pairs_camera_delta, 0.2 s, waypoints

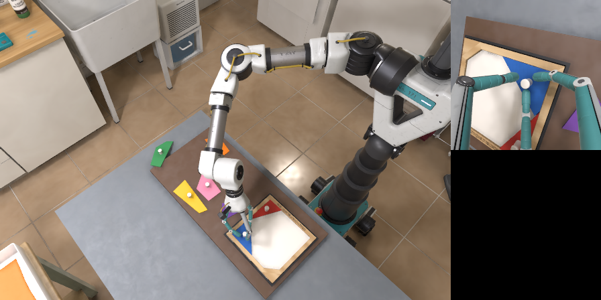R 69 301 1209, 19 81 55, -39 -45 80, 27, tips 0 -20 199, 17 10 199, -17 10 199. Base. Camera 1233, 0 -53 -85

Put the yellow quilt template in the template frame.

position x=-3 y=-11 z=-13 rotation rx=+0.1 ry=+0.9 rz=+1.8 grip=+1 thumb thumb_x=+0 thumb_y=+0 thumb_z=+0 index index_x=+1 index_y=+0 index_z=+1 middle middle_x=-1 middle_y=+0 middle_z=+0 | base forward=+0 left=+0 turn_left=+0.0
